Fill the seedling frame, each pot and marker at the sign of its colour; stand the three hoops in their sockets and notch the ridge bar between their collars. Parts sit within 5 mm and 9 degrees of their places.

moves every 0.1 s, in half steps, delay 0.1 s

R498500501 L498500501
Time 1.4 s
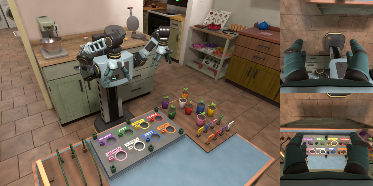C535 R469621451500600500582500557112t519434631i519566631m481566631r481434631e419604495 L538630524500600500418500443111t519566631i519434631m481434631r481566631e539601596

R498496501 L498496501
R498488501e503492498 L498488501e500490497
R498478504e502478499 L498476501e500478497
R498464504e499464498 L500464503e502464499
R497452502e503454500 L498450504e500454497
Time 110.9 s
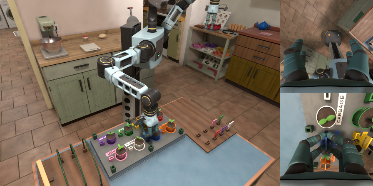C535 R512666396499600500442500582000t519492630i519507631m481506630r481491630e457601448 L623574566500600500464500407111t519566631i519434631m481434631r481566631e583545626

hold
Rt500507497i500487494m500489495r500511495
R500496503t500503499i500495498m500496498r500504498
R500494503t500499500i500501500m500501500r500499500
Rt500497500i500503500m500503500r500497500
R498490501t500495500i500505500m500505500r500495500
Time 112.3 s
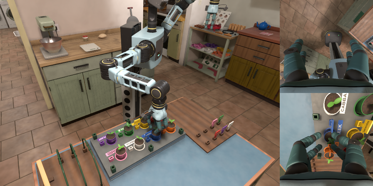C535 R527656397499600500442500582024t519480631i519520631m481520631r481480630e465601442 L623574566500600500464500407111t519566631i519434631m481434631r481566631e583545626

R639496518
R639502518500502497500
R639504518
R640506520499502498500
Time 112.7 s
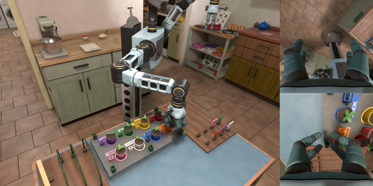C535 R548656400499600500443499582024t519480631i519520631m481520631r481480630e481601434 L623574566500600500464500407111t519566631i519434631m481434631r481566631e583545626

R642508519499502498500
R642510519
R641510517499502498500
R639512518e634502497
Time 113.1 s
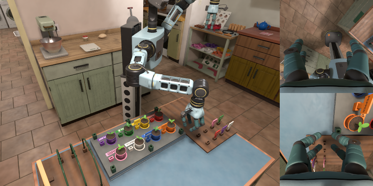C535 R571657402499600501443499582024t519480631i519520631m481520631r481480630e500602430 L623574566500600500464500407111t519566631i519434631m481434631r481566631e583545626

R639512518e636500508
R636516518
R632520516
R614524514
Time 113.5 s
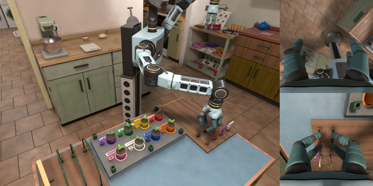C535 R592660404499600501444499583024t519480631i519520631m481520631r481480630e521603432 L623574566500600500464500407111t519566631i519434631m481434631r481566631e583545626

R590528512
R556522509
hold
R508504501499502498500
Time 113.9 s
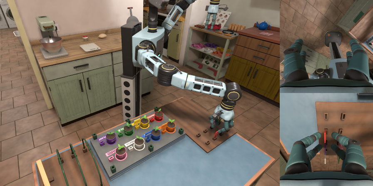C535 R604664406499600501444499583024t519480631i519520631m481520631r481480630e533604437 L623574566500600500464500407111t519566631i519434631m481434631r481566631e583545626

hold
R498500501
hold
R498502501t500504500i500495500m500496500r500503500
R498514501
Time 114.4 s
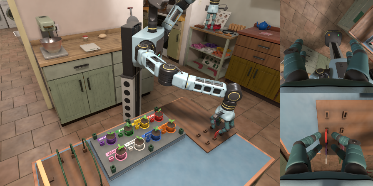C535 R605664405500600500444500583024t519480631i519520631m481520631r481480630e535604437 L623574566500600500464500407111t519566631i519434631m481434631r481566631e583545626

R497528502i500495500m500496500
R498538504t500504500i500495500m500496500r500503500
R496540505i500495500m500496500r500503500
R496532505t500504501i500495500m500496501r500503501
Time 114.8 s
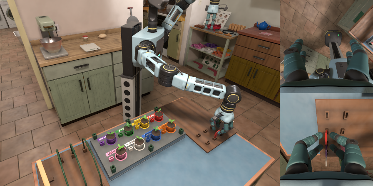C535 R605668405500600500444500583014t519485631i519515631m481516631r481483630e535606437 L623574566500600500464500407111t519566631i519434631m481434631r481566631e583545626

R496520505t500504501i500495500m500496501r500503501
Rt500504500i500495500m500495500r500504500
Rt500506500i500495500m500494500r500505500
R497500502t500506500i500495500m500494500r500505500
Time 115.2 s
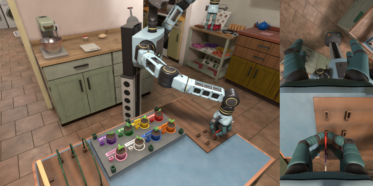C535 R604672406500600500444500583004t519489631i519509631m481511632r481487631e535607438 L623574566500600500464500407111t519566631i519434631m481434631r481566631e583545626

Rt500500499i500500499m500495500r500505500
Rt500501499i500498499m500498499r500501500
Rt500506497i500491496m500493496r500506497
R497494502t500511496i500486494m500488494r500511494
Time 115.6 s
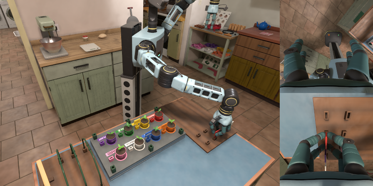C535 R604672406500600500444500583002t519491631i519509631m481508632r481490632e535608438 L623574566500600500464500407111t519566631i519434631m481434631r481566631e583545626

R497470502
R492442506t500509497
R469414512t500508497i500486494
R441400521
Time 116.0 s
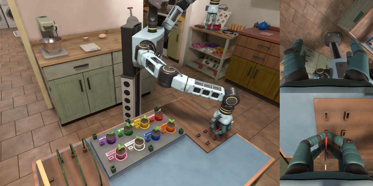C535 R604668406500600500445500583000t519493631i519508631m481506631r481491630e532605436 L623574566500600500464500407111t519566631i519434631m481434631r481566631e583545626

R408404530t500509496i500485493m500488494r500512495
R384418537t500510495i500483492m500486493r500514494
R367436542t500511495i500482491m500485492r500515493
R360450545
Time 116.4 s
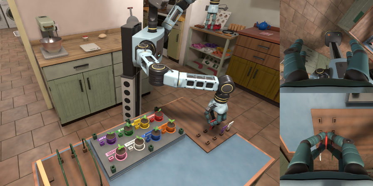C535 R591653410501600499444501583000t519493631i519508631m481506631r481491630e513601431 L623574566500600500464500407111t519566631i519434631m481434631r481566631e583545626

R356462547
R355468548
R353472549
R353476549
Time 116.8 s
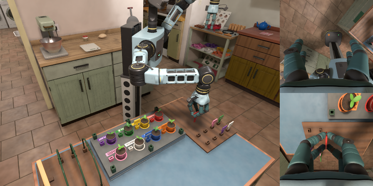C535 R569647417501600499444501583000t519493631i519508631m481506631r481491630e490600431 L623574566500600500464500407111t519566631i519434631m481434631r481566631e583545626

R352482548e362506545
R353486549e365510558
R350496549e367516576
R353508549e370520589
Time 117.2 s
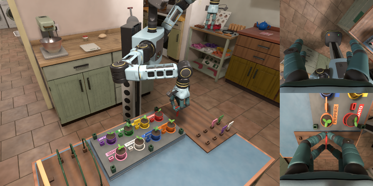C535 R549645423501600499445501583000t519493631i519508631m481506631r481491630e474601437 L623574566500600500464500407111t519566631i519434631m481434631r481566631e583546626

R361528546e381520598
R376548543e392516603
R407564535e423510585
R439568524
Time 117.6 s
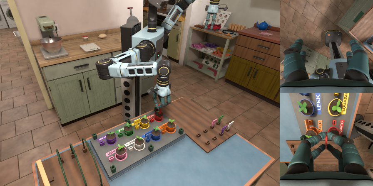C535 R527648430501600499445501583000t519493631i519508631m481506631r481491630e454604452 L623574566500600500464500407111t519566631i519434631m481434631r481566631e583545626

R468550513
hold
hold
Rt499508497i500486494m500490496r500510496
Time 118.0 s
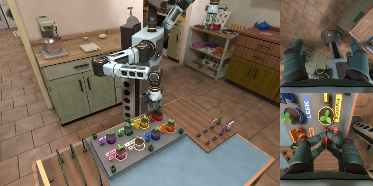C535 R520657433500600500444500583000t519493631i519508631m481506631r481491630e448604459 L623574566500600500464500407111t519566631i519434631m481434631r481566631e583545626

hold
hold
R500500503500498500500
R500504503497494500500
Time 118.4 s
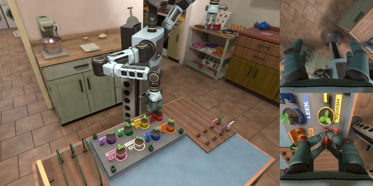C535 R519657433500600500444500583000t518493632i519508632m481506631r481491631e448604459 L623574566500600500464500407111t519566631i519434631m481434631r481566631e583545626

R500510503497492500500
R498512504
R498514504500496500500
R498514504
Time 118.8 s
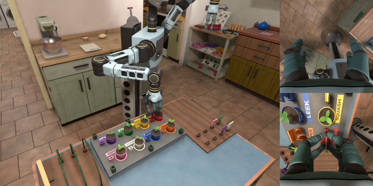C535 R519659433500600499442501581000t518493632i519508632m481506631r481491631e448604460 L623574566500600500464500407111t519566631i519434631m481434631r481566631e583545626

R500514503
R500514503
R498514501
R498514501
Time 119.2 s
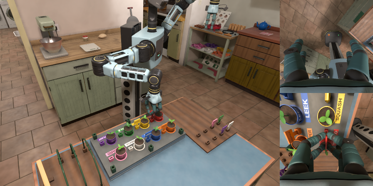C535 R520661433500600500441500581000t518493632i519508632m481506631r481491631e448604459 L623574566500600500464500407111t519566631i519434631m481434631r481566631e583545626

R498514501
R500514503
R500514503
R500514503
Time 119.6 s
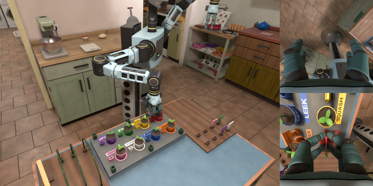C535 R520664433500600500441500581000t518493632i519508632m481506631r481491631e448603459 L623574566500600500464500407111t519566631i519434631m481434631r481566631e583545626

R497510502
hold
hold
R500500503
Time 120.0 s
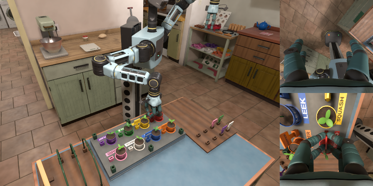C535 R519666433500600500441500581000t518493632i519508632m481506631r481491631e448603459 L623574566500600500464500407111t519566631i519434631m481434631r481566631e583545626

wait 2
R498498501t500507497i500489495m500492496r500509496e498506501
Rt500503499i500496498m500497499r500503499e498506501
R498496501t500499500i500501500m500501500r500499500
R498494501t500497500i500503500m500503500r500497500
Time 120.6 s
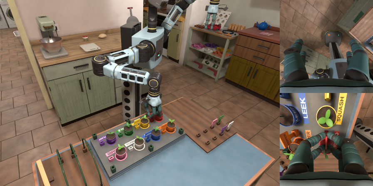C535 R519666433500600500441500581000t519493632i519508632m481507631r481491631e448604459 L623574566500600500464500407111t519566631i519434631m481434631r481566631e583546626

R500490503t500495500i500504500m500505500r500495500
R500484503t500487499i500512499m500514499r500487499
R502468503t500489499i500510499m500511500r500490500
R513450501t500493500i500507499r500495500
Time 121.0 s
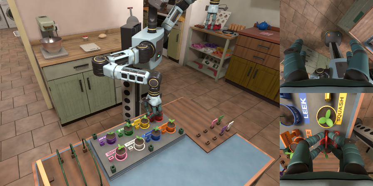C535 R520664433500600500441500581011t519486632i519513632m481512631r481485631e448604459 L623574566500600500464500407111t519566631i519434631m481434631r481566631e583546625

R549446499
R588454496e567500422
R623470493e601498397
R642484491500502500500e623496394
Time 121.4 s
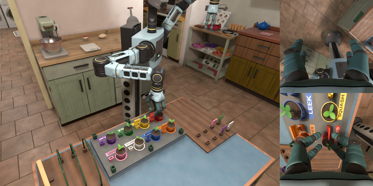C535 R525657433500600500441500581025t519479631i519520631m481520631r481480631e452603454 L623574566500600500464500407111t519566631i519434631m481434631r481566631e583546625

R650494493
R651502494
R651504494499502498500
R651508494
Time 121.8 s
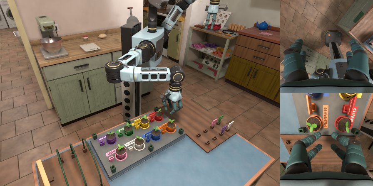C535 R548655430499600500442499581025t519479632i519520631m481520631r481480631e472602438 L623574565500600500464500407111t519566631i519434631m481434631r481566631e583545626

R651510494499502498500
R651512494
R650514493498504497500e649492488 Le503500498
R650516493
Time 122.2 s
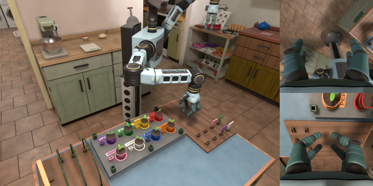C535 R574657429499600500443499582025t519479632i519520631m481520631r481480631e501601430 L623574566500600500464500407111t519566631i519434631m481434631r481566631e583545626

R647518492
R643522493498502497500
R626528493
R600532495
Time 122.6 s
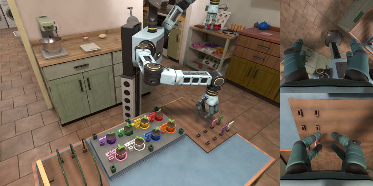C535 R595660427499600500444499583025t519479632i519520631m481520631r481480631e519601432 L623574566500600500464500407111t519566631i519434631m481434631r481566631e583545626

R564526496
R532516499
hold
hold
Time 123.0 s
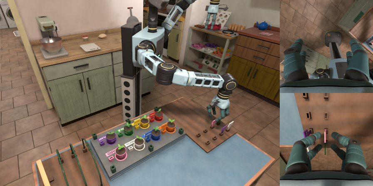C535 R608664427499600500444500583025t519479632i519520631m481520631r481480631e532602436 L623574566500600500464500407111t519566631i519434631m481434631r481566631e583545626

hold
hold
hold
hold
R497498500
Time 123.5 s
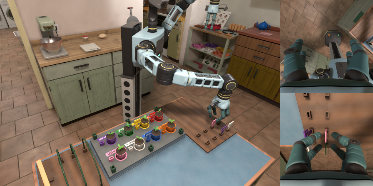C535 R608664427500600500444500583025t519479632i519520631m481520631r481480631e532602436 L623574566500600500464500407111t519566631i519434631m481434631r481566631e583545626

hold
hold
hold
R498514501500502500500t500506500i500496500m500495500r500504500
R498528501
